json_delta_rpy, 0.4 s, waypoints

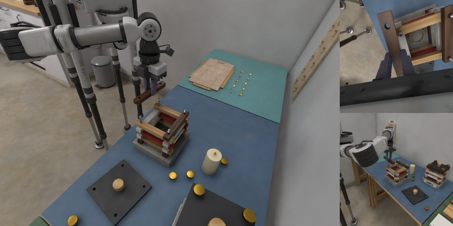R 560 -43 233, 0 0 -100, 98 21 0, 21. Base. Camera 985 -347 613, -52 51 -69, 66 75 6

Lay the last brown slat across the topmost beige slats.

{"arm": {"position": {"x": 5.4, "y": -26.0, "z": -16.4}, "rotation": {"roll": -0.5, "pitch": 0.0, "yaw": 6.0}, "grip": 0.12}, "base": {"forward": -0.2, "left": 0.0, "turn_left": 0.0}}
